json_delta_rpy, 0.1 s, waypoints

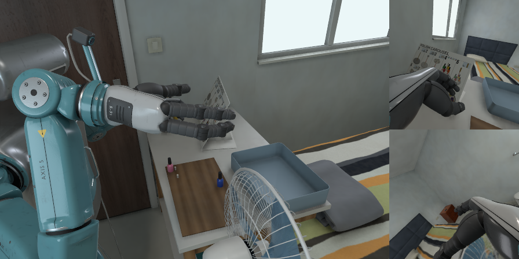R 520 -299 641, 86 48 -18, 48 -87 -6, 96, tips 15 -12 123, 21 106 124, 4 106 125. L 461 491 219, 60 -50 -63, -65 -76 -2, 28, tips 15 -26 125, 23 -68 126, 6 -68 126. Base. Camera 507 -663 805, 0 87 -50, 100 -3 -5

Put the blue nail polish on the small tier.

{"right": {"position": {"x": -0.7, "y": 0.1, "z": 0.3}, "rotation": {"roll": 0.1, "pitch": -0.1, "yaw": 0.0}}, "left": {"position": {"x": 29.4, "y": -70.0, "z": -27.1}, "rotation": {"roll": 0.2, "pitch": -0.1, "yaw": 0.7}, "thumb": {"thumb_x": 0.1, "thumb_y": 0.3, "thumb_z": 0.0}, "index": {"index_x": 0.0, "index_y": -0.1, "index_z": 0.0}, "middle": {"middle_x": 0.0, "middle_y": -0.1, "middle_z": 0.0}}, "base": {"forward": 0.2, "left": 0.0, "turn_left": 0.0}}
